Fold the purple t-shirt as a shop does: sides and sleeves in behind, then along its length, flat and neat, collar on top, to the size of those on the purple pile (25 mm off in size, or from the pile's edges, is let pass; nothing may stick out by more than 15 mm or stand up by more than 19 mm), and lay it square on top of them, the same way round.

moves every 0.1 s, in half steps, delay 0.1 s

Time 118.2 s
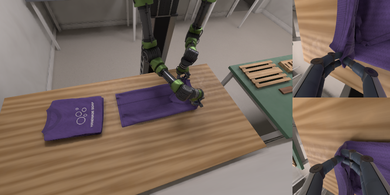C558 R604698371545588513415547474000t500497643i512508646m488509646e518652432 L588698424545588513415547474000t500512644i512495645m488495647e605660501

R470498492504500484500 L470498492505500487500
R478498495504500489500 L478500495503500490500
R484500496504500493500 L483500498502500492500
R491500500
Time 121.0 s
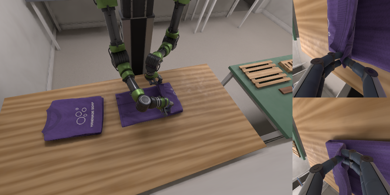C558 R550698355555582517422558476000t500497643i512508646m488509646e467653419 L535697408555582517422557476000t500512643i512495645m488495647e555660480

hold
hold
hold
hold
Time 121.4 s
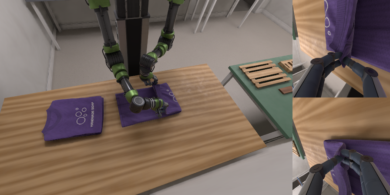C558 R545698354555582517422557476000t500497643i512508646m488509646e462653417 L530697407555582517421557476000t500512643i512495645m488495647e549660478

hold
hold
hold
hold
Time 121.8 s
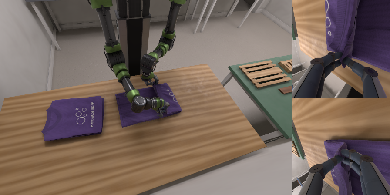C558 R545698354555582517422557476000t500497643i512508646m488509646e462653417 L530697407555582517421557476000t500512643i512495645m488495647e549660478

hold
hold
hold
hold
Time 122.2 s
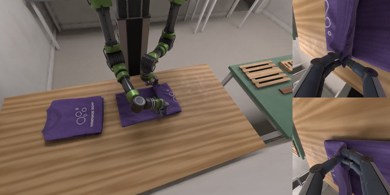C558 R545698354555582517422557476000t500497643i512508646m488509646e461653417 L530697407555582517421557476000t500512643i512495645m488495647e549660478

hold
hold
B500494500
B500482500
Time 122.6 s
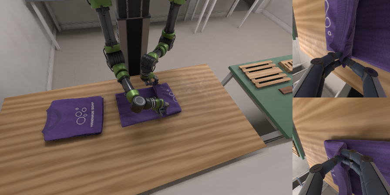C558 R545698354555582517422558476000t500497643i512508646m488509646e461653417 L530697407555582517422557476000t500512643i512495645m488495647e549660478

B499468501
B499456501
B499447500
B499442500
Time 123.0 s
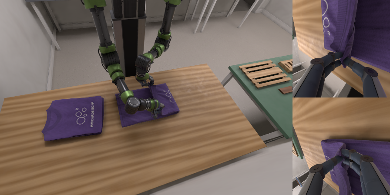C558 R534698351555582517422557476000t500497643i512508646m488509646e449653414 L519698404554582517421557476000t500512643i512495645m488495647e537660475

B499442501
B499445501
B499452501
B499461500
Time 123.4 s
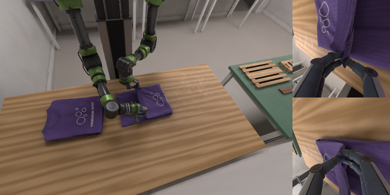C558 R508698343555582517422558476000t500497643i512508646m488509646e425653407 L493697396555582517422557476000t500512643i512495645m488495647e513660468

B499473500
B500486500
hold
hold
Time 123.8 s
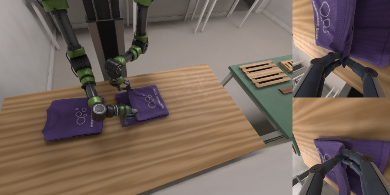C558 R496697340555582517422558476000t500497643i512508646m488509646e413653403 L480697393555582517422558476000t500512643i512495645m488495647e500660464

hold
hold
hold
hold
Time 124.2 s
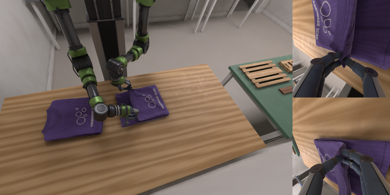C558 R497698340555582517422557476000t500497643i512508646m488509646e413653403 L482697393554582517422557476000t500512643i512495645m488495647e501660464

hold
hold
hold
hold
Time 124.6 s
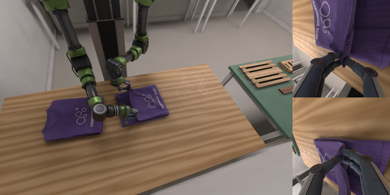C558 R497698340555582517422558476000t500497643i512508646m488509646e413653403 L481697393555582517422557476000t500512643i512495645m488495647e501660464

hold
R496500500 L497500501
R494502499 L496502500
R492504498 L494504499
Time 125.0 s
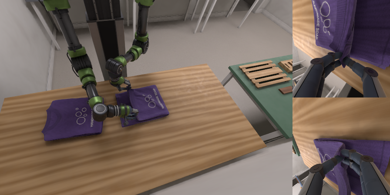C558 R497698340555582517422557476000t500497643i512508646m488509646e413653403 L481698393555582517422557476000t500512643i512495645m488495647e500660464

R490506497 L492508498
R487510495 L491512495
R485512494500502500500 L490514494500502500500
R485516494 L490516494
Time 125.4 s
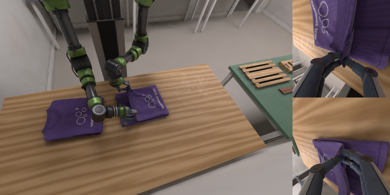C558 R495699339555582517422558476000t500497643i512508646m488509646e413653403 L480699392555582517422557476000t500512643i512495645m488495647e500660463

R487518495 L489518496
R489518496 L492520498
R489520496 L492520498
R490520497 L495522497
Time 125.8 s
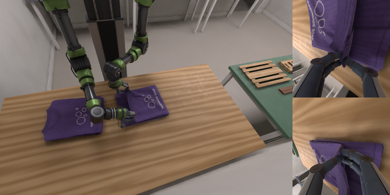C558 R493702338555582517422558477000t500497643i512508646m488509646e412653402 L478702391555582517422557477000t500512643i512495645m488495647e500660462

R492520498 L494522499
R495518497 L496520500
R497516498499500502500 L496516500
R497512501 L497512501
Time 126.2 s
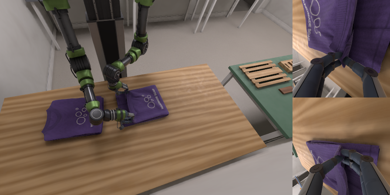C558 R491707337555582517422558477000t500497643i512508646m488509646e412653401 L477707391555582517422557477000t500512643i512495645m488495647e499660462

R499510502 L499508502
L499506502
hold
hold
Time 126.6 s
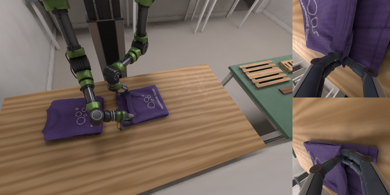C558 R491708337555582516421557476000t500497643i512508646m488509646e412653400 L477708390555582517421557476000t500512643i512495645m488495647e499660462

hold
L501498503
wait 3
R499498502
R497498501 L497500501
R493498501 L495500502
R488498498 L492500502
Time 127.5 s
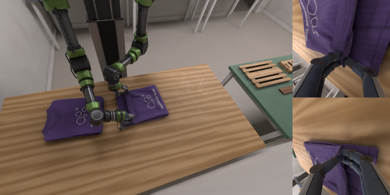C558 R491708337555582516421557476000t500497643i512508646m488509646e412653400 L477708390555582517421557476000t500512643i512495645m488495647e499660462

R483500497 L490500501
R483498497 L488500500
R483498497 L487498502
R483498497 L487498502
